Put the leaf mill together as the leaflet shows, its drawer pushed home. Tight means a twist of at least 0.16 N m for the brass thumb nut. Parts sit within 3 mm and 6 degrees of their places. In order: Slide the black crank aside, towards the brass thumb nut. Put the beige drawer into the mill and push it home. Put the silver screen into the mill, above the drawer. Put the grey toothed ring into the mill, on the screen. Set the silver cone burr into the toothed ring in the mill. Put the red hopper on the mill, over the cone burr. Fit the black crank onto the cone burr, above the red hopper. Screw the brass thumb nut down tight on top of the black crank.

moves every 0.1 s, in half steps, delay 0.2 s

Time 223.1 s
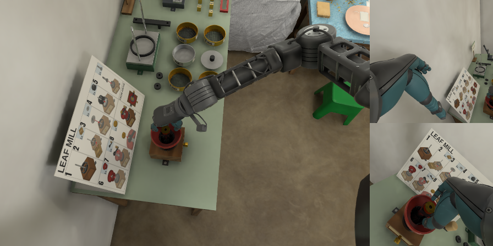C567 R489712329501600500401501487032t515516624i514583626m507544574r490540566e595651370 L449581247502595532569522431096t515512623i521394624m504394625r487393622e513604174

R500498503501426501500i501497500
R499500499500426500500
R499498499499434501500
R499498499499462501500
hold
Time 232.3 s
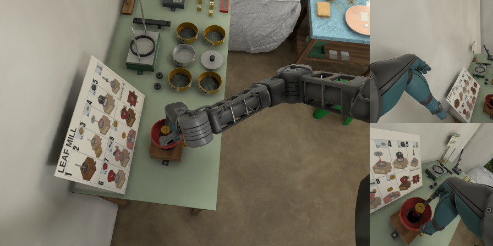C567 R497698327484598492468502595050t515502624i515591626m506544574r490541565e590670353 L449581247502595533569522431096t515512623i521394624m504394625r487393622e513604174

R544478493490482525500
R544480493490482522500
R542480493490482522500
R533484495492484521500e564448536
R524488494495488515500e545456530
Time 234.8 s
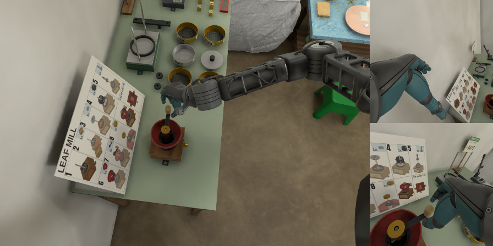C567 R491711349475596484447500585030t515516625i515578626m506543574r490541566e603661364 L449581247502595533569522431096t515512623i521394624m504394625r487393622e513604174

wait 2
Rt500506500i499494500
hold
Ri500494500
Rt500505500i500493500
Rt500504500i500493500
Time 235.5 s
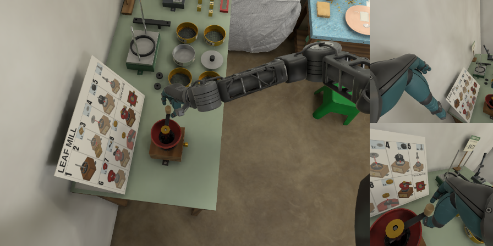C567 R491712349475596484447500585022t515521625i515572626m506543574r490541566e604662364 L449581247502595533569522431096t515512623i521394624m504394625r487393622e513604174

Rt500505500i500493500
Rt500505500i501493500
Rt500505500i501493500
Rt500505500i501493500
Rt500502499i500496499
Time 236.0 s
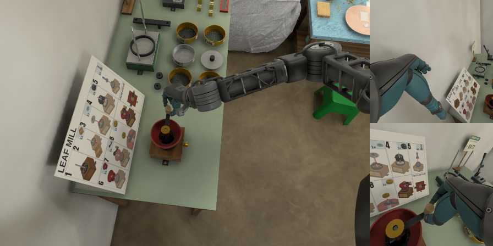C567 R491712349475596484447500585010t515528625i516562626m506543574r490541566e604662364 L449581247502595533569522431096t515512623i521394624m504394625r487393622e513604174

Rt501507498i501492497m500500499r500500499
Rt501512496i502487495m500500497r500500497
Rt501516496i502485495
Rt501515496m500500497r500500497
Ri502485495m500500497r500500497
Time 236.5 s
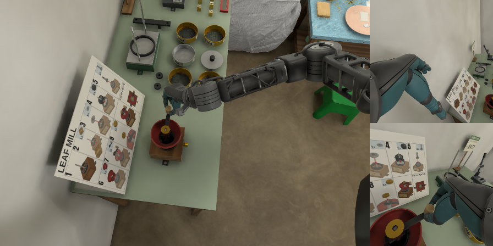C567 R491712350475596484447500585008t515529624i516560626m506544572r490541564e604662364 L449581247502595533569522431096t515512623i521394624m504394625r487393622e513604174

Rm500500497
Rm500500497r500500497
hold
Rm500500497r500501497
R501500499500504500500
R506500498500508500500m500500497r500501498
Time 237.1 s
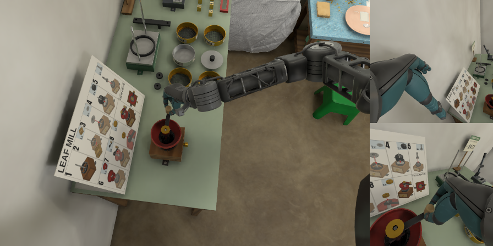C567 R491712349475596484447500585008t515529624i515560626m506544567r490541559e604662364 L449581247502595533569522431096t515512623i521394624m504394625r487393622e513604174

R506500498500508500500
Rt502515496m500501498r500501498
hold
hold
Rt501508498i501492498
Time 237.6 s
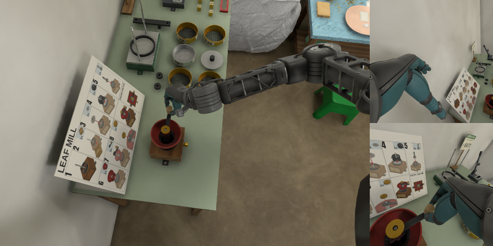C567 R492712349474596485451500587008t515529624i515560626m507545564r490543556e604663363 L449581247502595533569522431096t515512623i521394624m504394625r487393622e513604174

Rt500499500i500499500m500499500r500500501
Rt500498500i500502500
Rt500496500i500504500
Rt501490500i500512499m500500502r500499503
Rt501484500i500520499m500498504r500499505
R501500501t500489500i499515499m500499507r500499505
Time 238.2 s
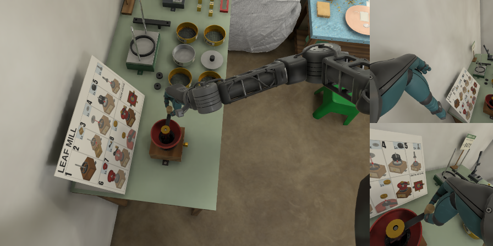C567 R492712349474596485451500587016t515524624i515566626m507544564r490542557e604663363 L449581247502595533569522431096t515512623i521394624m504394625r487393622e513604174

Ri500507500m500500506r500499505
Rm500501506r500499505
hold
hold
hold
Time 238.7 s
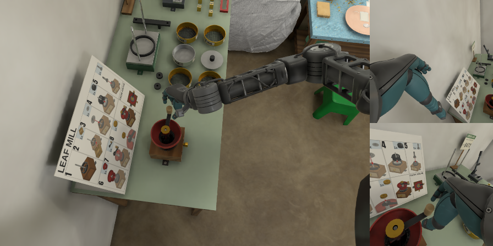C567 R492712349474596485451500587034t515513624i515581626m507543573r490540566e604663364 L449581247502595533569522431096t515512623i521394624m504394625r487393622e513604174

R500490500
R501472499
R512456495
R529448488
R548450479
R560454474e535460528
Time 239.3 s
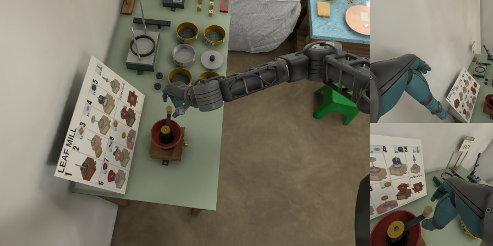C567 R494705349474596485451500587034t515513624i515580626m507544574r490541566e606660366 L449581247502595533569522431096t515512623i521394624m504394625r487393622e513604174

R558462475
R547472480
R528484486
R510494494
hold
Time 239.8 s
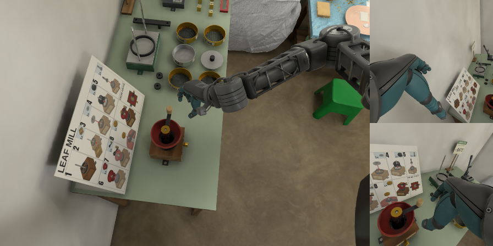C567 R507695343474595485451500587034t515513624i515580626m507544574r490541566e613651371 L449581247502595533569522431096t515512623i521394624m504394625r487393622e513604174

hold
hold
hold
hold
hold
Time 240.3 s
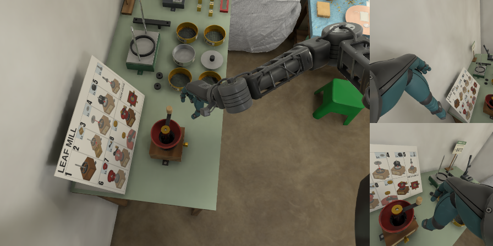C567 R508695342474595485451500587034t515513624i515580626m507544574r490541566e613651371 L449581247502595533569522431096t515512623i521394624m504394625r487393622e513604174

hold
hold
hold
hold
hold
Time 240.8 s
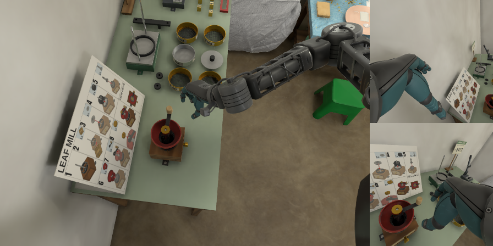C567 R508695342474595485451500587034t515513624i515580626m507544574r490541566e613651371 L449581247502595533569522431096t515512623i521394624m504394625r487393622e513604174

done
